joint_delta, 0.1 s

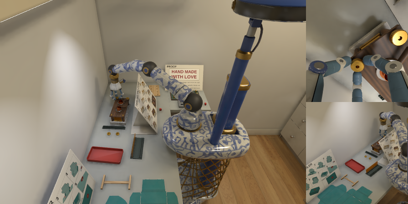R joints 40 66 13 48 -13 67 -137, 580 -360 100, 0 0 -100, -31 95 0, 26, tips 0 -21 146, 19 10 147, -18 11 146. Torso joints 578. Base. Camera 308 827 993, -2 -78 -62, -100 1 1

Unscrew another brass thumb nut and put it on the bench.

R500500500500500500500504t500498500i502501500m498501500 B500500500
